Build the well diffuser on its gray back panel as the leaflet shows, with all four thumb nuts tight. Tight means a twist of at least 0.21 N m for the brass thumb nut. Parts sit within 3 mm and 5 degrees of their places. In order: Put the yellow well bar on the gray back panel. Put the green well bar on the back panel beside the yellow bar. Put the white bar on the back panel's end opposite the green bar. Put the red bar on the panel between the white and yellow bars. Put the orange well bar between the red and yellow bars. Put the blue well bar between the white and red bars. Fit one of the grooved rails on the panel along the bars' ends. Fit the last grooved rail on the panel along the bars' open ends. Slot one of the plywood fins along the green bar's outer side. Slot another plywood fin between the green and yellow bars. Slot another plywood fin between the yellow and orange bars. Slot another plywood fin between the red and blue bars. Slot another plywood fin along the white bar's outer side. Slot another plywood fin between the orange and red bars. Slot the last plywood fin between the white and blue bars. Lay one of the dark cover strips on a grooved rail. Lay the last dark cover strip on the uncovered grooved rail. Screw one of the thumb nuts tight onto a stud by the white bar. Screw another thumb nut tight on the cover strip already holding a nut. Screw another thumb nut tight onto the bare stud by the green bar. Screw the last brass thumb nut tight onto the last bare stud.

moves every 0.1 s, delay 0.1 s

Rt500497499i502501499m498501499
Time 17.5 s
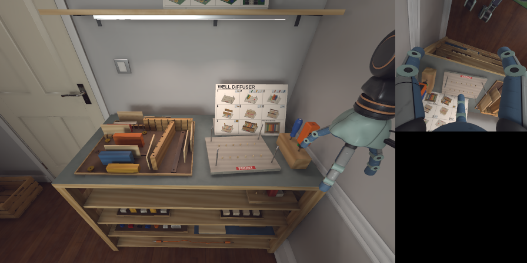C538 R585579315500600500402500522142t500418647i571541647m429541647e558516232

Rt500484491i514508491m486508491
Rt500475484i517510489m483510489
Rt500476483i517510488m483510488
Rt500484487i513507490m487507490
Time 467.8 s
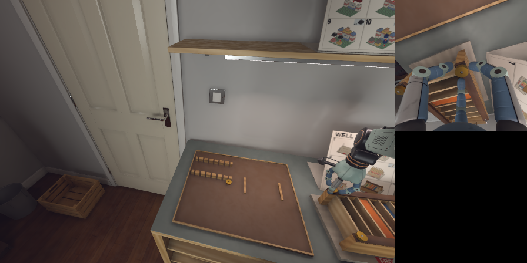C538 R642649343499600498574502567035t500475646i522513647m478513647e596550281

R500500500500446501500
R500500500500447501500
R500500500500447501500
R500500500500447500500
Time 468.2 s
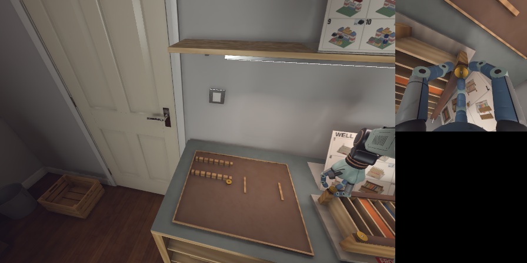C538 R642649343500600498502502600035t500475646i522513647m478513647e595550281

R500500500500446500500
R500500500500447501500
R500500500500448501500
R500500500500447501500
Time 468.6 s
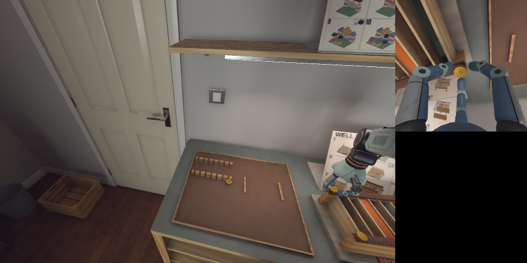C538 R642649343500600499422501562035t500475646i522513647m478513647e595549280

R500500500500447500500
R500500500500446500500
R500500500500446501500
R500500500500447501500
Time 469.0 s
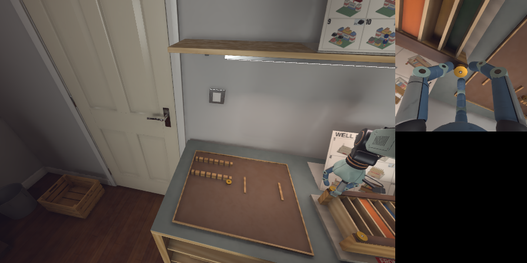C538 R642649344500600499400500496035t500475646i522513647m478513647e596549280

R500500500500451500500
R500500500500470500500
R500500500500489500500
hold
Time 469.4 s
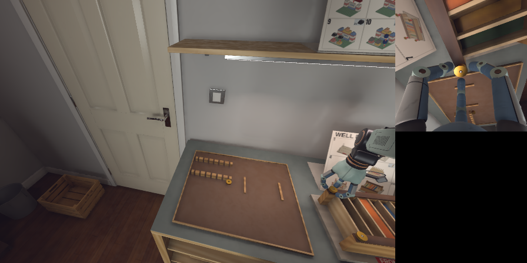C538 R642649343500600499419499442035t500475646i522513647m478513647e596549280

hold
R500501499t500505500i495497500m505497500
R500502499t500511500i490494500m510494500
R500502500t500509500i492496500m508495500
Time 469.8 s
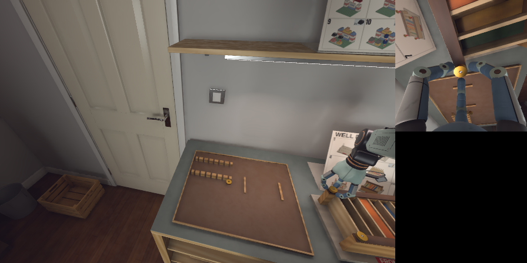C538 R642649343500600500419500442024t500479647i517510647m483510647e596549280

R500501500500504500500t500503498i496497497m504497497
R499501499500522500500t500507495i490494493m510494493
R499501499500541500500t500514492i483490488m517489488
R500500500500550500500
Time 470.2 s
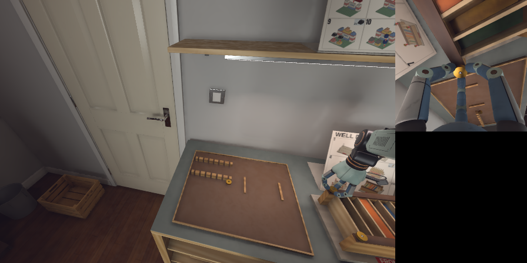C538 R642650343500600500404500471022t500480646i516507645m484510645e596549280

R500499500500552499500t500514493i483493491
R500499500500552499500
R500499500500552500500i483494491
R500499500500552500500m515488490
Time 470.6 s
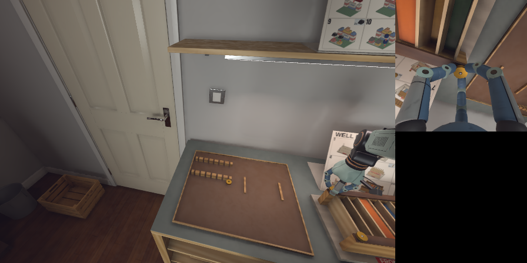C538 R642650343500600499413501548021t500481645i516508645m485510645e596549280

R500499500500551499500
R500499500500551499500
R500499499500552500500
R500499499500552500500
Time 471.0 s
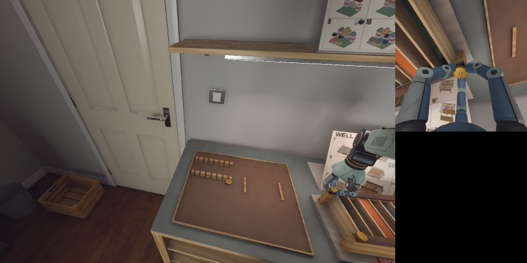C538 R642650343500600498482502598021t500481645i515508645m484510645e595550280

R500499499500552500500
R500499499500552500500
R500499499500552499500
R500499499500551499500
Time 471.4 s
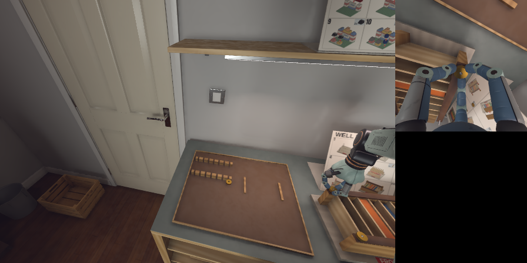C538 R642650343500600498557501582021t500481645i515509645m484510645e596550281

R500499499500551500500
R500499498500553500500
R500499498500552500500
R499499498500552500500t500512495i483493491m515486490
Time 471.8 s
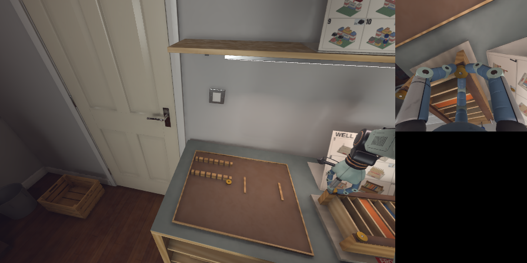C538 R642650343499600498597501526021t500481645i516508645m484511645e596550281

R499499498500552500500
R499499498499552500500
R499499498499552500500
R499499498500552499500
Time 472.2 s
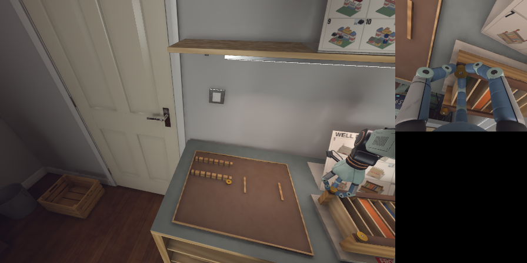C538 R642650343498600498581500441021t500481645i516508645m485510645e596551281

R498499499500551499500t500512494i482495491m514486490
R498499499500552500500
R498499499500549500500
R498499499500530500500
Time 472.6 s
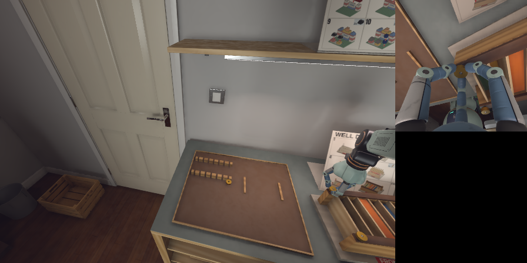C538 R642650343498600500526500404021t500481645i517507645m485510645e596550280

R498498499499510500500
R498498500499502500500i480498491m512485491
hold
hold
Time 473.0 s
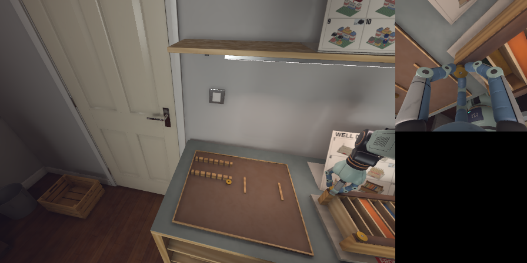C538 R642650343499600499517499402021t500481645i517507645m486511645e596550280

R499499500500514500500
R499499500500528500500i479499490m511484491
R498499500500532499500
R498499500500530499500
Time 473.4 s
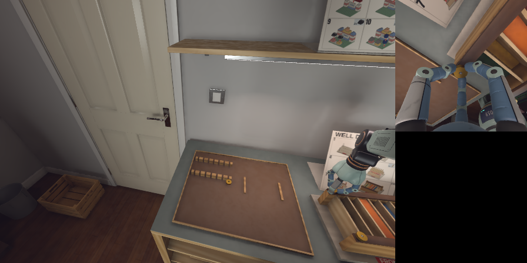C538 R642650343499600499479499402021t500481645i517507645m486511645e596550280

R498499500500519500500i478500491m511483491
Rt500513493i481497491m510483491
Rt500514493i484493491m508483491
R500499501500501500500
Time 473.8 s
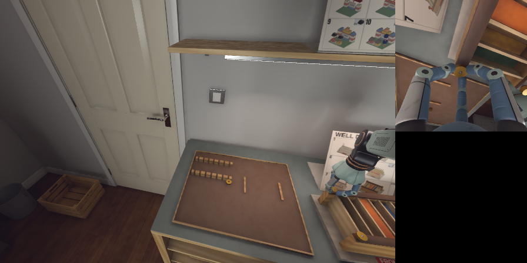C538 R642650343499600499469499405020t500480645i514511645m487510644e596550280

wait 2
R500497501t500507497i492496496m505493496
R500496501500497500500t500501500i499500500m500500501
R500497500500481500500t500498500i502501500m498501500
R500497500500464500500t500497500i502501500m497501500
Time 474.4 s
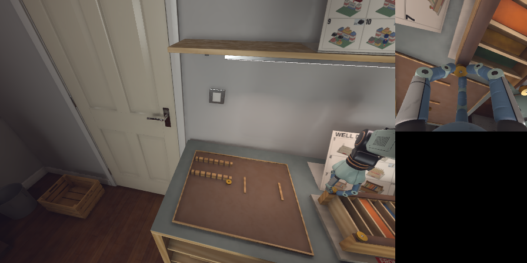C538 R642649343499600499481499402024t500479646i515513645m486512645e596549280

R500499500500456501500
R500500500500454501500
R500501500500454501500
R500500500500454500500
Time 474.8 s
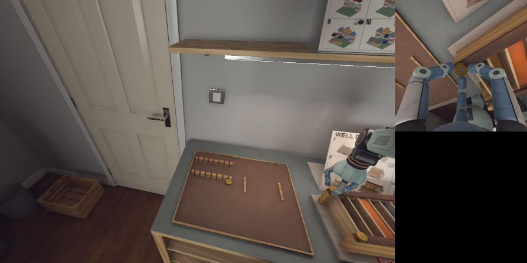C538 R642649343498600499548499412027t500477646i517513645m484512645e596550280

R500500500500455500500t500501500
R500500500500454501500i500500499
R500500501500454501500
R500500500500457501500
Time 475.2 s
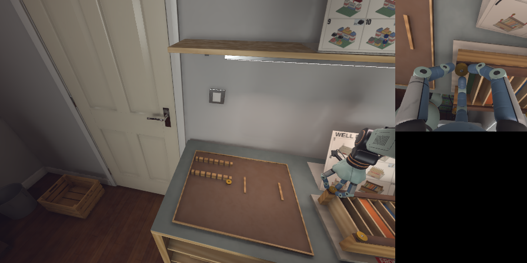C538 R642649343499600498596500471027t500478646i517513645m484512645e596550281

R500500500500474501500
R500500500500491500500
hold
hold
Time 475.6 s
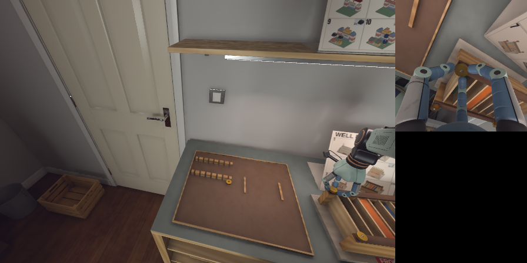C538 R642649343499600498599501486027t500478646i517514644m484512645e596550281

R500502500t500509501i495494502m504495502
R499504500
Rt500499500i503499501m497499501
R499502500500504500500t500502497i495494495m506495495
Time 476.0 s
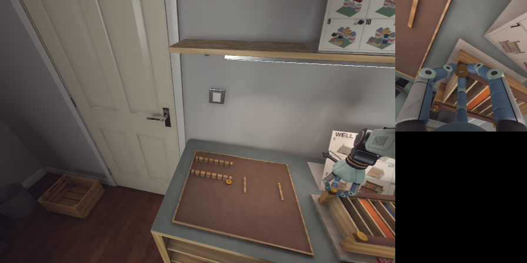C538 R642649343499600498599501486023t500482647i517513648m484511648e596550281

R500502500500522500500t500508494i487490490m514491490
R500500500500542500500t500513493i483488489m517489489
R499500500500551500500i483491491
R499499501500549499500i482494491m513487491
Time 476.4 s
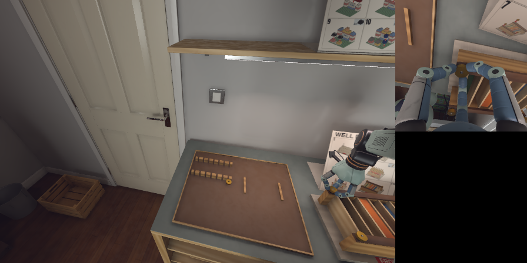C538 R642650343498600498578500438021t500482645i520507645m488512644e596550281

R501499501500530499500t500511494i479497490m510486492
Ri477500490m509484492
R500499499500502500500i478502491m509482492
Ri478504492
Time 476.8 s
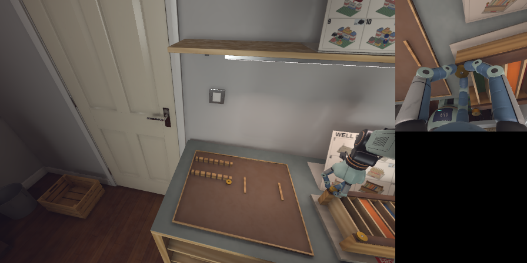C538 R642650343498600499559500419021t500482644i519504644m488513644e596550281

Rm508481492
Ri477505491m508480491
R499499499500503500500
R499499499500514500500i477506491m509480491
R499499499500526500500
R499499499500532499500t501510495i477507491m510480490
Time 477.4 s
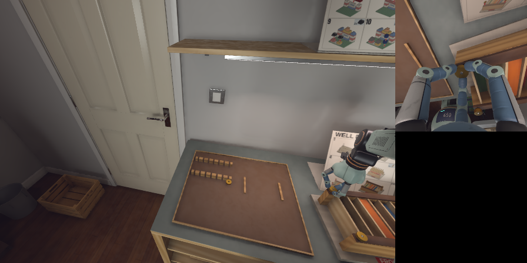C538 R642650343498600499542500409021t500482644i519505644m486512645e596550280

R499499499500531499500
R499499499500521500500t501511495m509479490
hold
hold
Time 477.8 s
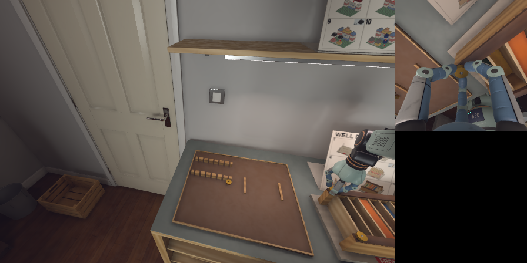C538 R642650343499600499514499401021t500481645i513514644m487511644e596550280

Rt501514493i491492495m507481491
Ri505492502m507481491
Ri509491504m508481491
R501501500500502500500t500517492i506487502m513491493
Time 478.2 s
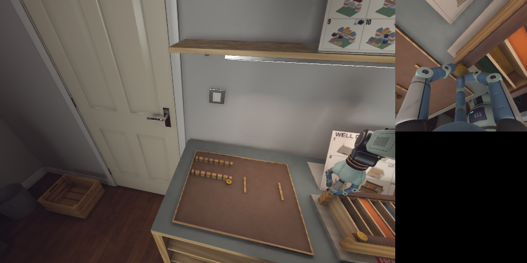C538 R642649343499600499513499401018t500481645i501517639m485498642e596550280

R502502500500513500500t500517492i505484501m511501498
R502502500500526500500i505482500m511504499
R503503500500531499500i504479498m511504497
R503504500500530499500t500517491i502477496m511503496
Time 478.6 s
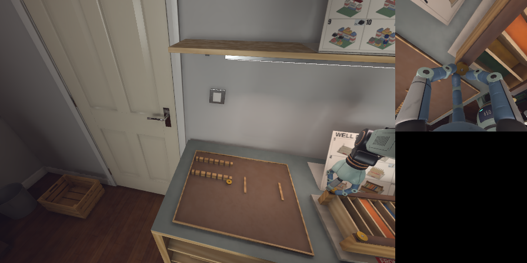C538 R641649344498600499487499401016t500482645i506517642m487497642e596549280

R504505499500519500500t500513493i501476495m510503496
Rt500509496i492484493m512500494
R505506499t500510496i490484492m512498494
Rt500511495i489483491m513498493
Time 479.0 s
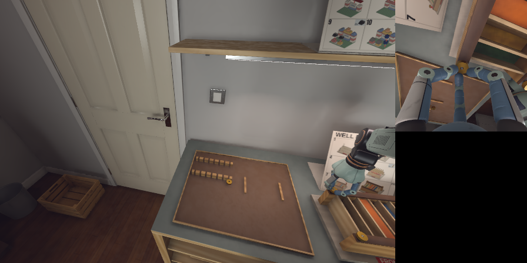C538 R641648344499600500466500406013t500485644i509516644m490501642e596549280

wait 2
R505505499t500508496i489488493m510498494
R505504499499497500500t500501499i497493497m501503499
R505503499499481500500t500492502i507499502m491509503
R505503498500463500500t500488503i513501503m488511504
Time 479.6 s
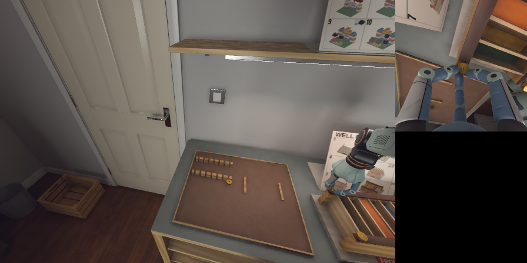C538 R641648344498600499478499402013t500485643i505517642m488503642e596549280

R504503499500455500500t500487504i517501505m487512505
R501503500500453500500t500488503i515497503m493506502
R500501501500453500500t500496501i507497501
R500500500500453500500t500501500i502497500
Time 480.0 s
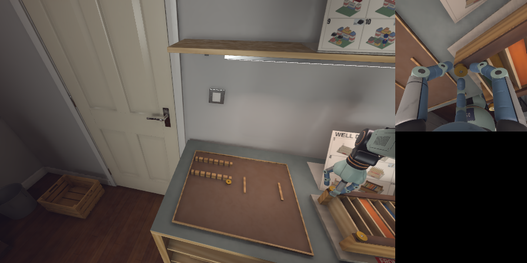C538 R642649343499600499554500416039t500471647i524513647m477513646e596550280

R500500500500454501500
R500500500500454501500
R500500500500453500500
R500500500500456500500
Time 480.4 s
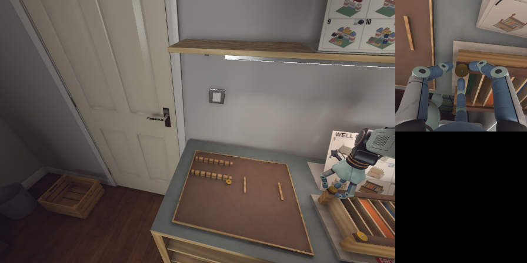C538 R642649343499600498593500463037t500474647i523513646m477513646e596550281

R500500500500474501500
R500500500500492501500
R500500499500499500500
hold
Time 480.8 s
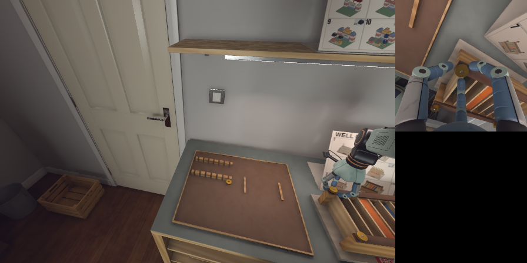C538 R642649343499600498599501486037t500474647i523513646m477513646e596550281

hold
R500502501t500507500i495497500m505497500
R500503501t500513500i490494500m510494500
Ri490494500m510494500
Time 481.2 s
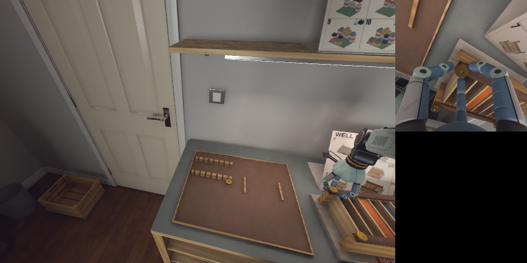C538 R642650343499600498599501486024t500481647i518510647m482510647e596550281

R500501500500504500500t500506500i495498500m504497500
R500501500500522500500t500505497i495497497m504497497
R501501500500542500500t500511494i486492492m512493493
R501501499500551499500t500516491i478489487m519487488
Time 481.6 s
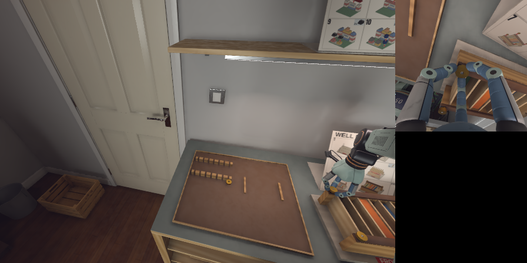C538 R642650344498600498584501446022t500483647i519505646m485513646e596550281

R500500499500549499500t500517491i476492487m520485487
R500500499500529500500i474497487m516481487
R501500499500510500500i472502487m512478488
Ri470505488m510476489
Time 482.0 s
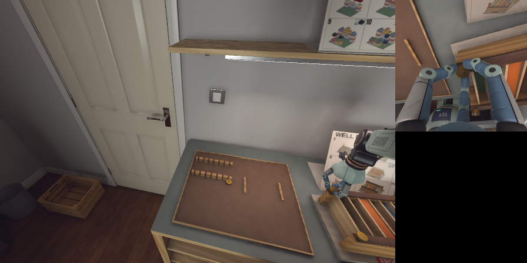C538 R642650343498600499560500420022t500484646i521500646m490516645e596550281

Ri470506488m510475489
Ri469507487m510474488
R502499499
R502499498500503500500t501514493i469507487m517486488
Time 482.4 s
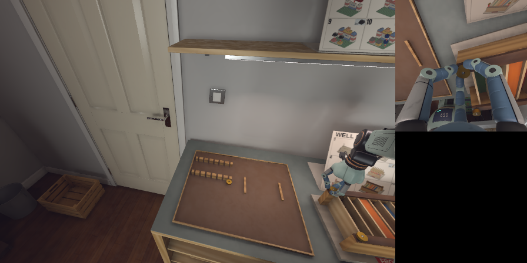C538 R642650344498600499559500420020t500485646i521502646m483505645e596550280

R502499498500513500500
R503499497499522500500t501513493m518494490
R502499495499517500500t501511494i470504486m517501493
Rt501511494m519502492
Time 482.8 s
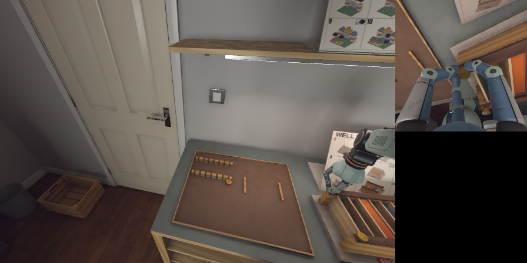C538 R642650344498600499540500408017t500487645i518506646m483497643e596550280

R501500495t501511494i471501486m520502492
Rt501510494m521502492
hold
Rt501510495i471500486m522503492
R501500495499502500500
R501500495499512500500t501509496m523504492
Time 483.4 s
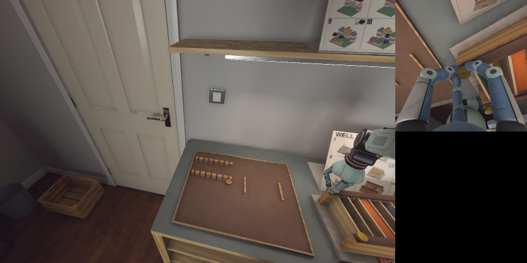C538 R642650344498600499540500408017t500487645i518506646m483499644e596550280

R501500495500521500500t501509496i471499486m522505492
R501500495500516500500
Rt501508496m522504491
Rt501507496i469502486
